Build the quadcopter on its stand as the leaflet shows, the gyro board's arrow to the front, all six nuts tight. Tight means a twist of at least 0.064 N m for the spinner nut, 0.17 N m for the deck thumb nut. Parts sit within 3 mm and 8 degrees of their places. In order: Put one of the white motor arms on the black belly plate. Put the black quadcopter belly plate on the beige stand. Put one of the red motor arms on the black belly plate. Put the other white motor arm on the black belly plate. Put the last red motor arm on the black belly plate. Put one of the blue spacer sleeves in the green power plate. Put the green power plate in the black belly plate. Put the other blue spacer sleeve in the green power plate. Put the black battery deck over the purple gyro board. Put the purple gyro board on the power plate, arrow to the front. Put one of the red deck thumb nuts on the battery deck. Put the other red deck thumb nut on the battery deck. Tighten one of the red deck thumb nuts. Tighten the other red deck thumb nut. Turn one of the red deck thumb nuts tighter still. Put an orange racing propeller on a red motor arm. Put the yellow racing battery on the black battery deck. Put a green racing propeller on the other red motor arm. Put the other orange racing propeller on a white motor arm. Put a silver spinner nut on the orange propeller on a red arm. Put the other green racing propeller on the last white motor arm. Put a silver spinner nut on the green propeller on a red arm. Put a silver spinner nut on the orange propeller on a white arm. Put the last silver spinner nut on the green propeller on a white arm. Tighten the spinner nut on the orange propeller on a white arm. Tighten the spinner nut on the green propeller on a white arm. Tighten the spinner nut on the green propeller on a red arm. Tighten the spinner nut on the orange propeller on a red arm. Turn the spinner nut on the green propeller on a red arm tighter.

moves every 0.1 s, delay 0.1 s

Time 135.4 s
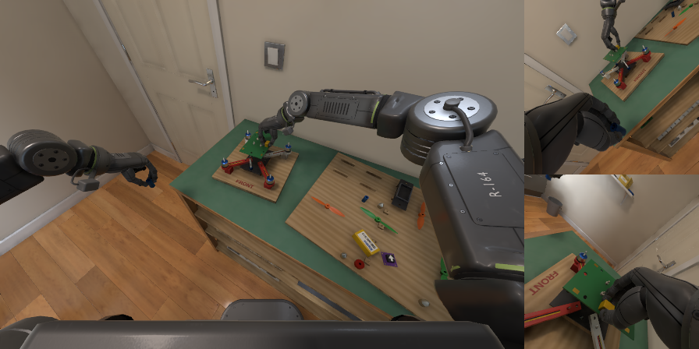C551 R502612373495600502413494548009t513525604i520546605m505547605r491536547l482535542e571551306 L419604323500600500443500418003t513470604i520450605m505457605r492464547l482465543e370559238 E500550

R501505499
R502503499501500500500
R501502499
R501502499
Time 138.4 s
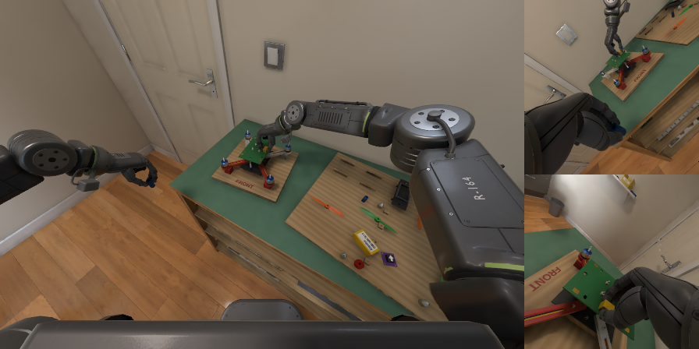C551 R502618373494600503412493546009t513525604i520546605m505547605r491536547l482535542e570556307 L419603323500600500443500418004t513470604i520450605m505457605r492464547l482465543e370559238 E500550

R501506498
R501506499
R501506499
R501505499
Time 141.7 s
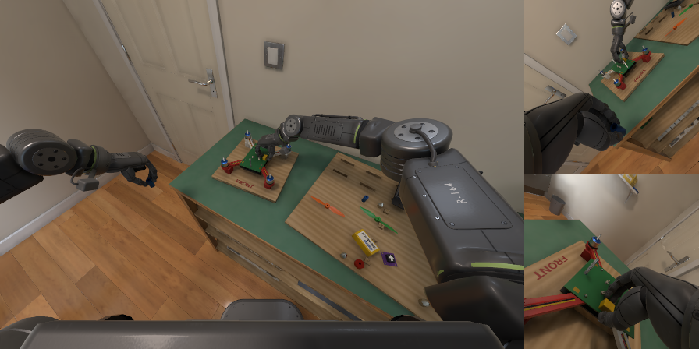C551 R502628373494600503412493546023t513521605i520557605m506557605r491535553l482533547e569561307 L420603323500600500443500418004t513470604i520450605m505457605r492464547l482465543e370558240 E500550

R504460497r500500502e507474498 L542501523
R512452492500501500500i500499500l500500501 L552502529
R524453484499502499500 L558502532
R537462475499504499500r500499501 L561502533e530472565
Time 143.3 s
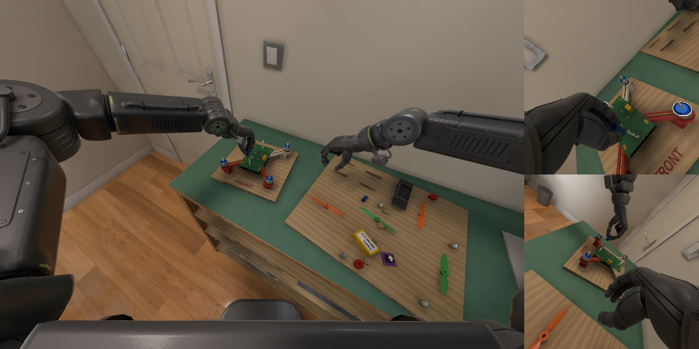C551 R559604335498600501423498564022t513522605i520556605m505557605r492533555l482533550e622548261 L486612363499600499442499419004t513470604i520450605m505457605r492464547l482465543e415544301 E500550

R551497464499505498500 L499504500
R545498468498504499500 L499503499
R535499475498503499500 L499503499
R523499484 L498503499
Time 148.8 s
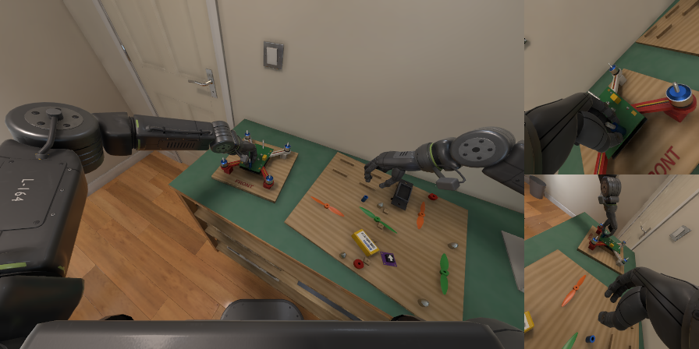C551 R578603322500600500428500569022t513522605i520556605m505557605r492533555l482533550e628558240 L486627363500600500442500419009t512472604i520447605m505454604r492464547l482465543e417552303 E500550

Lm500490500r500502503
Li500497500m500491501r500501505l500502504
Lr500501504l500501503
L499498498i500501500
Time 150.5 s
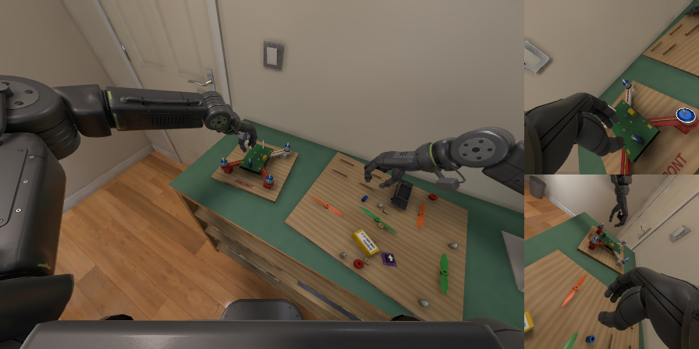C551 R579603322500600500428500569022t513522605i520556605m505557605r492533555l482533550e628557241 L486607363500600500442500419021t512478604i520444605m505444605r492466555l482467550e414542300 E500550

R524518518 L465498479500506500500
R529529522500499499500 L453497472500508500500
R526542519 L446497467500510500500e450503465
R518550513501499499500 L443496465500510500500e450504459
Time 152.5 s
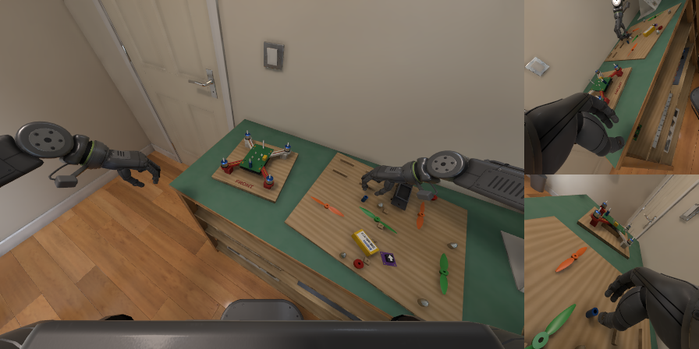C551 R591627332500600500427500568024t512521605i520557605m506558606r492533555l482533550e626557250 L418604322501600500414500450021t512478604i520444605m505444605r492466555l482467550e370557244 E500550

R500513499
R500517499
R500518499
R501517499
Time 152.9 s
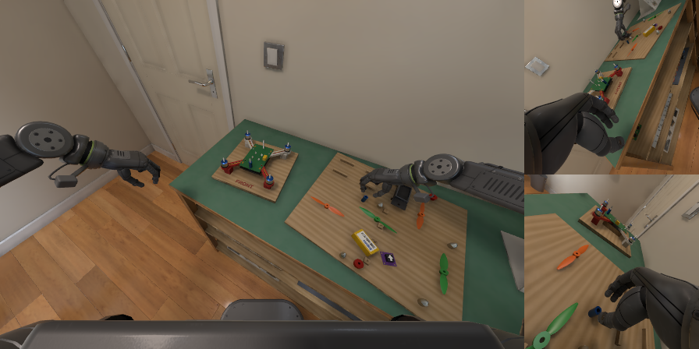C551 R591632332500600500427500568024t512521605i520557605m506558606r492533555l482533550e626558252 L418604322500600500414500450021t512478604i520444605m505444605r492466555l482467550e370557244 E500550

R500516499
R500514499
R500512499e498506504
R500508499e499505501
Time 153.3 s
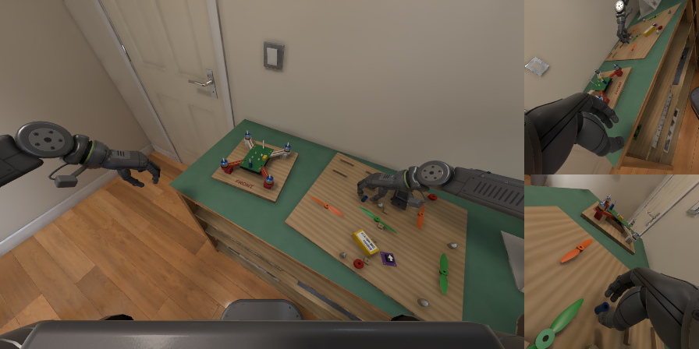C551 R591637332500600500427500568024t512521605i520557605m506558606r492533555l482533550e625559254 L418604322500600500414500450021t512478604i520444605m505444605r492466555l482467550e370557244 E500550

hold
hold
Rt500504500i500498500m500497500
Rt500507500i500496500m500494500
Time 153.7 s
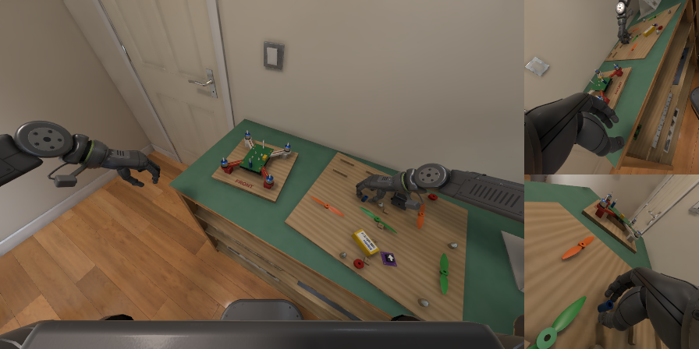C551 R591638332500600500427500568024t512521605i520557605m506558606r492533555l482533550e625560254 L418603322500600500414500450021t512478604i520444605m505444605r492466555l482467550e370557244 E500550

Ri500496500
Rt500506500i500495500m500494500
Rt500506500i500495500m500494500
Rt500506500i500495500m500494500
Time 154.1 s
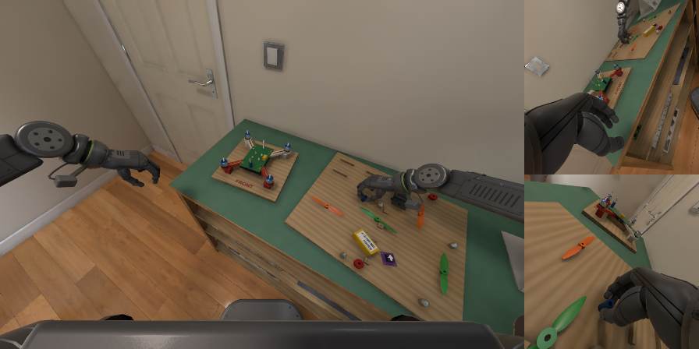C551 R591638332500600500427500568011t513528605i520552605m506551606r492533555l482533550e625560254 L418603322500600500414500450021t512478604i520444605m505444605r492466555l482467550e370557244 E500550

Rt500501499i500495500
Rt500505498i499499499m500498498
R500500499t501511496i499497498m499496497r500501498l500500498
Rt501514495i499497498m499496497r500500497l501500498
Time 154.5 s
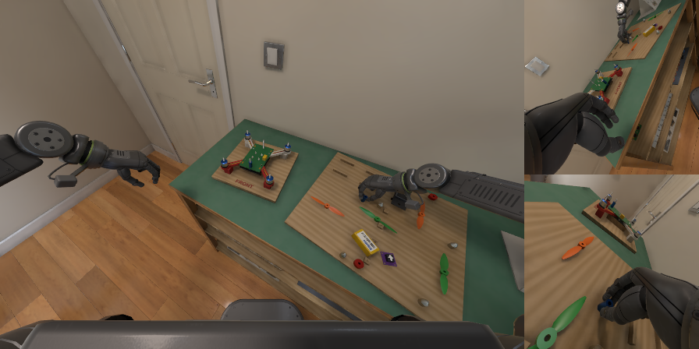C551 R591638332500600500427500568008t513529605i520550605m506548606r492533555l482533550e625560254 L418603322500600500414500450021t512478604i520444605m505444605r492466555l482467550e370557244 E500550

Rt501512496
Ri499495499m500495498r500500498l501500498
Rt500509497r500500498
Rr500500498l500500498
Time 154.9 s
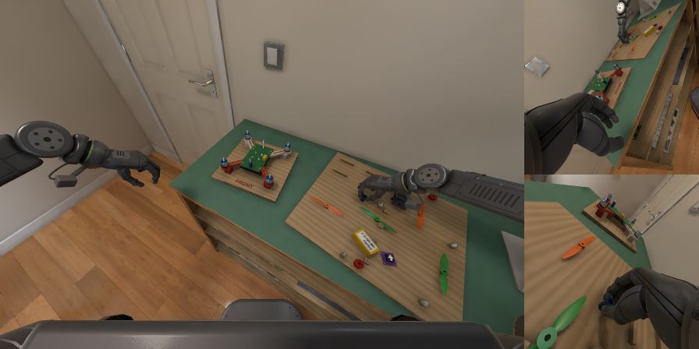C551 R591639332500600500427500568005t513531604i520551605m505549605r492534552l483533547e625560254 L418603322500600500414500450021t512478604i520444605m505444605r492466555l482467550e370557244 E500550

hold
Rr500500498l500500498
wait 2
Rr500501498l500501498
hold
R501500499
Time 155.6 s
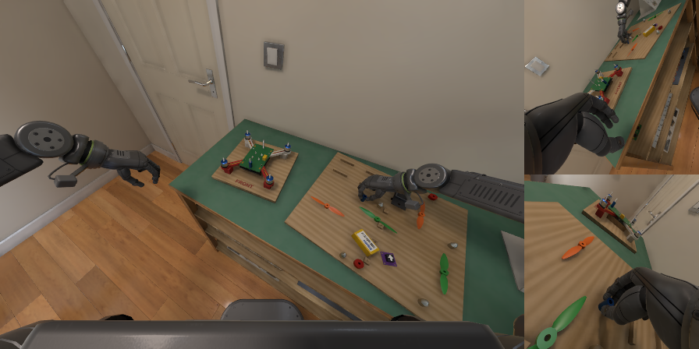C551 R591639332500600500427500568006t513531604i520550605m505548605r492534548l482534544e625560254 L418603322500600500414500450021t512478604i520444605m505444605r492466555l482467550e370557244 E500550

hold
Rt499509497i499494498r500501499l500501499
Rt499507498i499495498
Rt499506498i499496498m500496498l500501500
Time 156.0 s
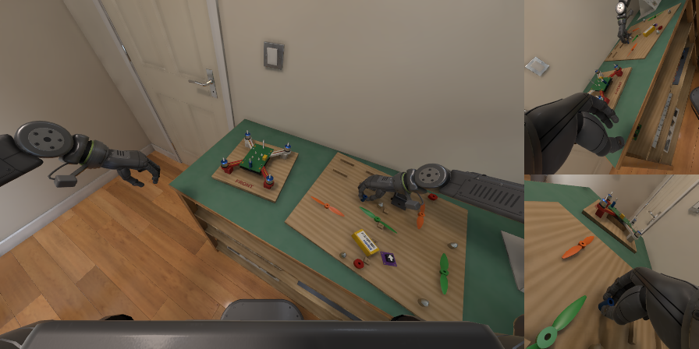C551 R591639332500600500427500568006t513531604i520550605m505548605r492535547l482535543e625560254 L418603322500600500414500450021t512478604i520444605m505444605r492466555l482467550e370557244 E500550

R500496499i499497499
R500489499r499501501
R500482499m500497499
R499477499
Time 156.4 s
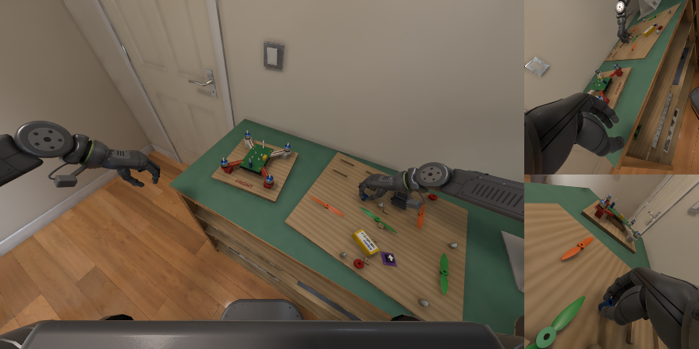C551 R591636332500600500427500568006t512530604i520550605m505548605r491536548l482535543e626560253 L418603322500600500414500450021t512478604i520444605m505444605r492466555l482467550e370557244 E500550

R499469499
R500459499
R500450499
R500445499t500508498i499496499m500495498
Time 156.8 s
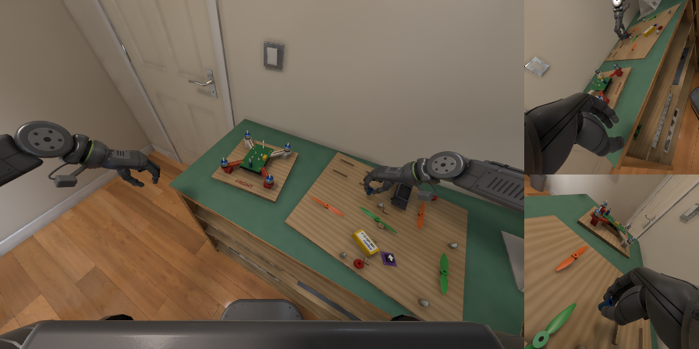C551 R591623332500600500427500568006t512531604i520550605m505549606r491536548l482535543e627558249 L418603322500600500414500450021t512478604i520444605m505444605r492466555l482467550e370557244 E500550

R500450499t500509497i499495498r500500499
R500460499t500510497
R500474499
hold
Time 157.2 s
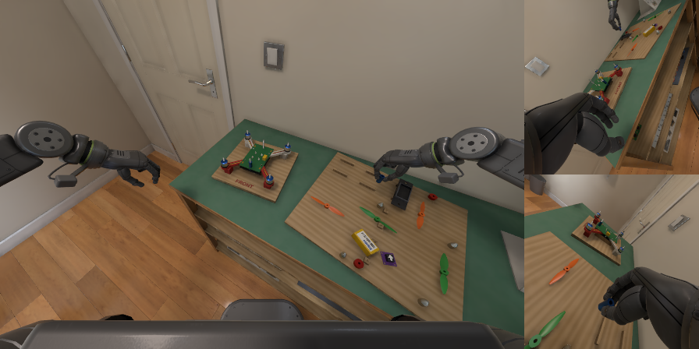C551 R591608332500600500427500568006t512531604i519550605m505548605r491536548l482535543e627557246 L418603323500600500414500450021t512478604i520444605m505444605r492466555l482467550e370557244 E500550

R500495500
hold
hold
hold
R492499504500502500500
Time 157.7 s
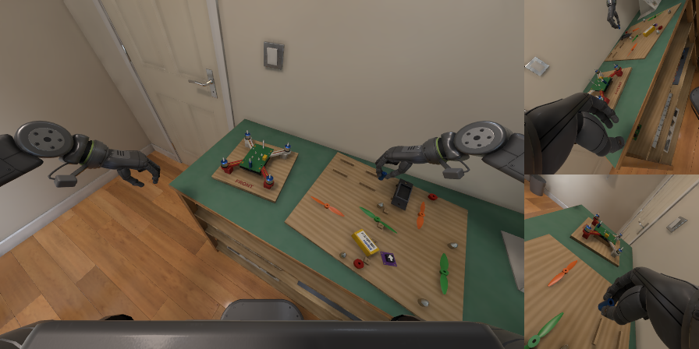C551 R591607332500600500427500568006t512531604i519550605m505548605r491536547l482535543e627557246 L418603323500600500414500450021t512478604i520444605m505444605r492466555l482467550e370557244 E500550

R482499510500504500500
R469500519500507500500
R458500526500510500500e490487534
R450500530501512500500e485484543
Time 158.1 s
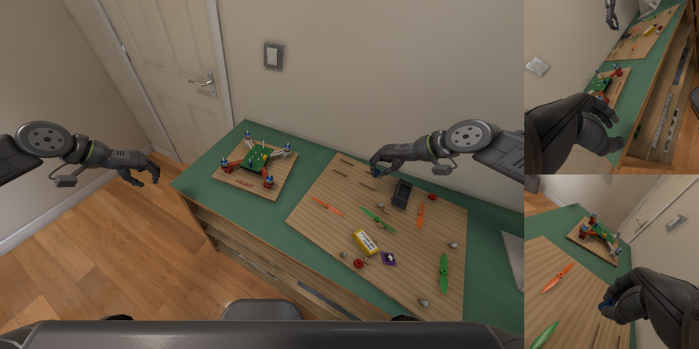C550 R584607337500600499431501572006t512531604i520550605m505548606r491536547l482535543e625554254 L418603323500600500414500450021t512478604i520444605m505444605r492466555l482467550e370557244 E500550

R446498533501513500500e480482548
R445498533501513500500e476482549
R445498534501513501500
R445499534501513501500
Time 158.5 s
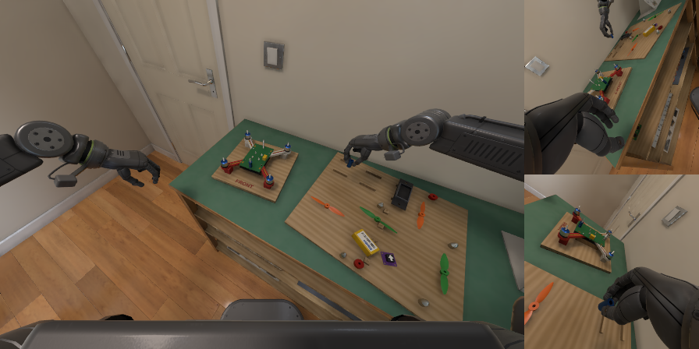C551 R566607348501600499442501582006t512531604i520550605m505548606r491536547l482535543e618548270 L419603322500600500414500450021t512478604i520444605m505444605r492466555l482467550e370557244 E500550

R445500534501513501500
R445499534501513500500
R445499534501513500500m500494497e453490546
R444499534501513500500e448492544
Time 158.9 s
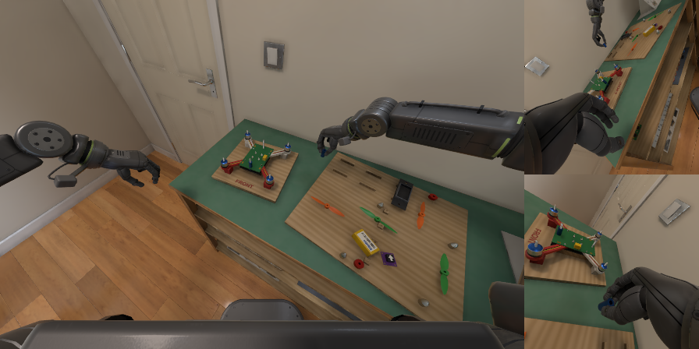C551 R545607362500600498457501590006t512531604i520550605m505548605r491536547l482535543e604545287 L419603322500600500414500450021t512478604i520444605m505444605r492466555l482467550e370557244 E500550

R445499534502513500500e444494541
R445499534502513500500
R445499534501513500500
R445499534501513500500
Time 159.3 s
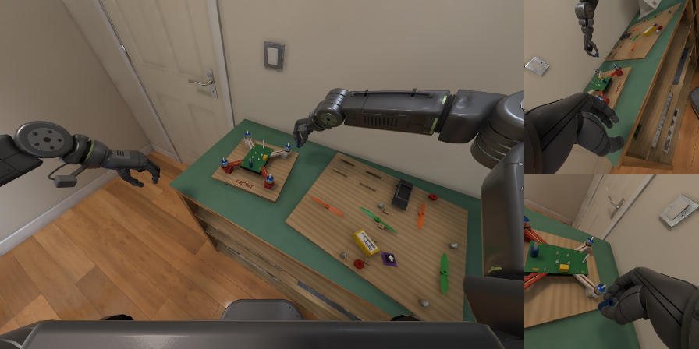C551 R528607373500600499470501595006t512531604i520550605m506548605r491536547l482535543e584543300 L419603322500600500414500450021t512478604i520444605m505444605r492466555l482467550e370557244 E500550

R446500534501513500500
R448502533502513500500
R451505530502512500500
R463510522502509500500
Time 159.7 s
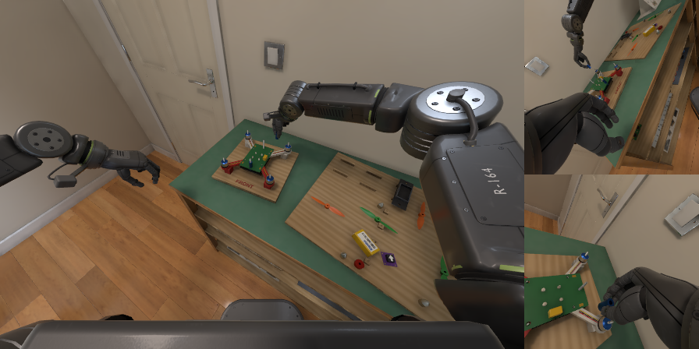C551 R509608385500600499485501599006t512531604i520550605m506548605r491536547l482535543e561549308 L419603322500600500414500450021t512478604i520444605m505444605r492466555l482467550e371557243 E500550

R476513514501506500500e457518503
R490512506e475510501
R497508502e488506499
R501504500
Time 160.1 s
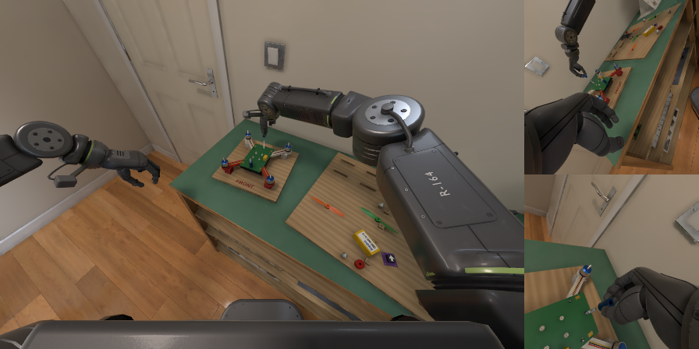C551 R501612390501600499492501600006t512531604i520550605m506548605r491536547l482535543e550553309 L419603322501600500414500450021t512478604i520444605m505444605r492466555l482467550e371557243 E500550

R501503499
R501503499501500500500
hold
R501502498
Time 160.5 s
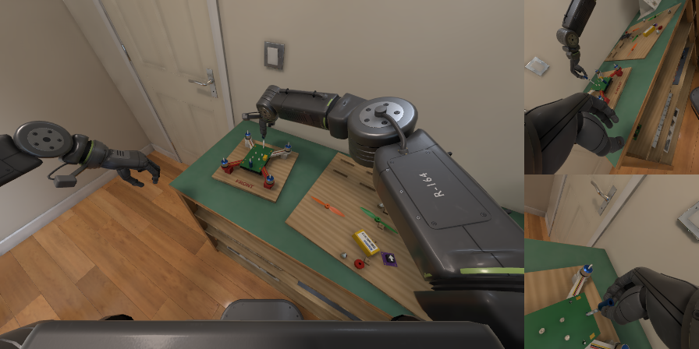C551 R501613390501600500492500600006t512531604i520550605m506548605r491536547l482535543e550553309 L419603322501600500414500450021t512478604i520444605m505444605r492466555l482467550e371557243 E500550

R501502498
hold
R501501499
hold
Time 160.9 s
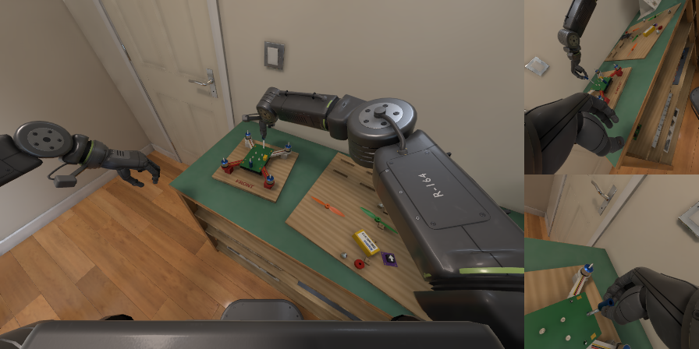C551 R501614390501600500492500600006t512531604i520550605m506548605r491536547l482535543e550554309 L419603322501600500414500450021t512478604i520444605m505444605r492466555l482467550e371557243 E500550

hold
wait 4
R502499498
hold
R503499498
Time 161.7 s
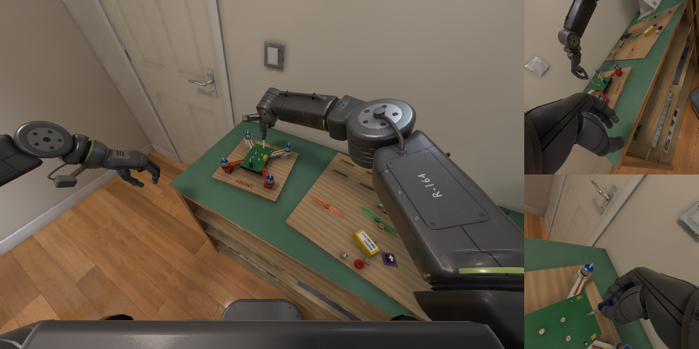C551 R501614390501600500492500600006t512531604i520550605m506548605r491536547l482535543e550554309 L419603322501600500414500450021t512478604i520444605m505444605r492466555l482467550e371557243 E500550

R502499498
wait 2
R501499497
R502499496t501510497i500496499m499494497
R502499496500501501500
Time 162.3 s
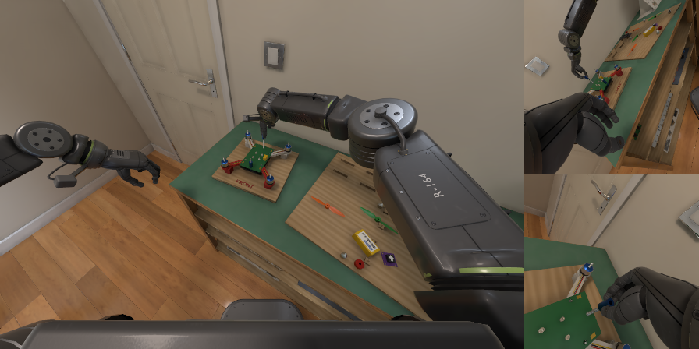C551 R501614390501600500492500600006t512531604i520550605m506548605r491536547l482535543e551554309 L419603322501600500414500450021t512478604i520444605m505444605r492466555l482467550e371557243 E500550

hold
R502501498
R501504499500500500500
R501506499
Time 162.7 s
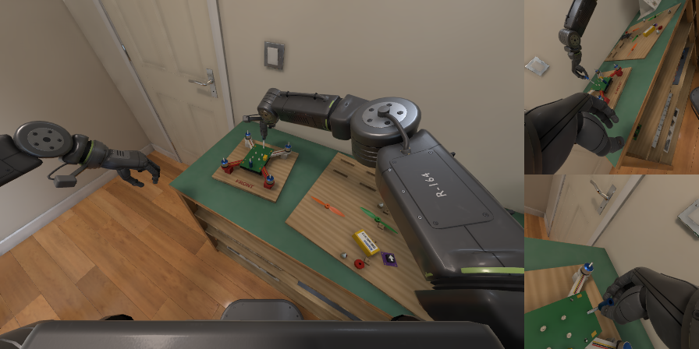C551 R501615390500600500493500600005t513531604i520550605m505548605r491536547l482535543e551554309 L419603322501600500414500450021t512478604i520444605m505444605r492466555l482467550e371557243 E500550

R501506498
R501506498
R502506498
R501506499
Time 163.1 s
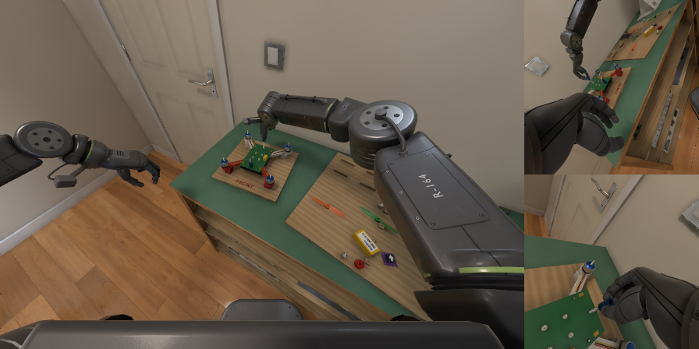C551 R501617389500600500492500600005t513531604i520550605m505548605r491536547l482535543e551555309 L419603322501600500414500450021t512478604i520444605m505444605r492466555l482467550e371557243 E500550

R501506499
R501506499
R501506498
R501506498
